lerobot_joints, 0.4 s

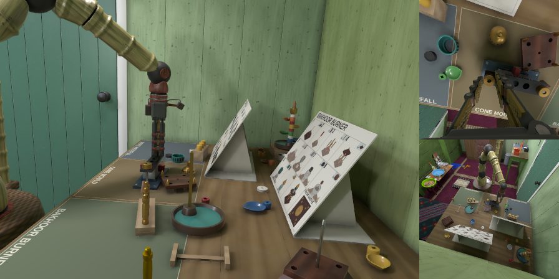R joints -41 6 27 90 0 57 -154, 449 358 88, 0 -1 -100, 25 -97 1, 32. Torso joints 41. Base. Camera 658 -678 374, -2 97 -22, 100 3 6
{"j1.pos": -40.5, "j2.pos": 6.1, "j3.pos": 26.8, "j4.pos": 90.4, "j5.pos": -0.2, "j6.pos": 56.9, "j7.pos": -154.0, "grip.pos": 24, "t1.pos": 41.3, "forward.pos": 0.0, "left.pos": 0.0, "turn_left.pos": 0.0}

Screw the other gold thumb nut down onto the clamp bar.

{"j1.pos": -40.3, "j2.pos": 6.0, "j3.pos": 26.9, "j4.pos": 90.6, "j5.pos": 0.0, "j6.pos": 56.6, "j7.pos": -102.5, "grip.pos": 12, "t1.pos": 41.3, "forward.pos": -0.1, "left.pos": -0.2, "turn_left.pos": 0.0}
